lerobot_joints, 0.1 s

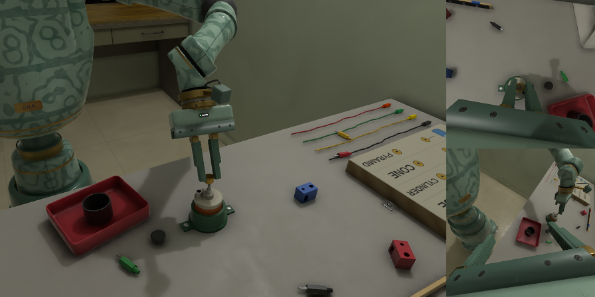R joints 68 36 -42 103 -106 108 -110, 435 -84 294, -19 72 -66, 72 56 41, 110. L joints 79 50 -84 96 -142 67 23, 600 255 116, 54 -11 -83, -21 -98 -1, 17. Torso joints 366. Base. Camera 1016 7 484, -70 46 -54, 52 85 5
{"right_j1.pos": 67.9, "right_j2.pos": 36.4, "right_j3.pos": -42.4, "right_j4.pos": 102.6, "right_j5.pos": -105.8, "right_j6.pos": 107.8, "right_j7.pos": -109.7, "right_grip.pos": 100, "left_j1.pos": 78.5, "left_j2.pos": 50.3, "left_j3.pos": -84.1, "left_j4.pos": 96.3, "left_j5.pos": -141.9, "left_j6.pos": 67.1, "left_j7.pos": 22.7, "left_grip.pos": 16, "t1.pos": 365.5, "forward.pos": 0.0, "left.pos": 0.0, "turn_left.pos": 0.0}

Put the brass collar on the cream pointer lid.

{"right_j1.pos": 67.9, "right_j2.pos": 36.4, "right_j3.pos": -42.4, "right_j4.pos": 102.6, "right_j5.pos": -105.8, "right_j6.pos": 107.7, "right_j7.pos": -109.7, "right_grip.pos": 100, "left_j1.pos": 78.2, "left_j2.pos": 50.2, "left_j3.pos": -84.2, "left_j4.pos": 96.1, "left_j5.pos": -142.2, "left_j6.pos": 66.8, "left_j7.pos": 23.0, "left_grip.pos": 13, "t1.pos": 365.6, "forward.pos": -0.1, "left.pos": -0.1, "turn_left.pos": 0.0}
